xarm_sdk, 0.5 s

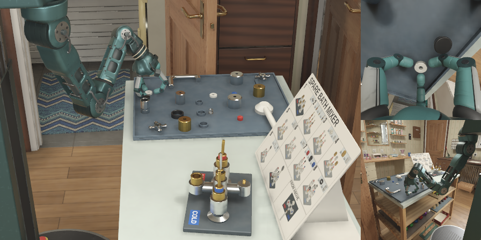R 359 293 7, 5 1 -100, -100 7 -5, 36, tips 0 -26 136, 23 13 136, -23 13 137. Base. Camera 382 -1628 956, 4 87 -48, 100 -5 -1
arm.set_servo_cartesian([359.4, 293.0, 6.8, -177.0, 0.9, -94.1])
arm.set_gripper_position(208)
arm.move_thumb(0.0, -26.5, 136.3)
arm.move_index(22.7, 13.1, 136.3)
arm.move_middle(-22.8, 13.2, 136.6)
base.move(0.0, 0.0, 0.0)

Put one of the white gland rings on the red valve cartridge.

arm.set_servo_cartesian([359.2, 293.4, 6.1, -176.9, 0.9, -94.1])
arm.set_gripper_position(143)
arm.move_thumb(0.0, -21.1, 136.3)
arm.move_index(17.4, 10.4, 136.3)
arm.move_middle(-16.3, 9.3, 136.7)
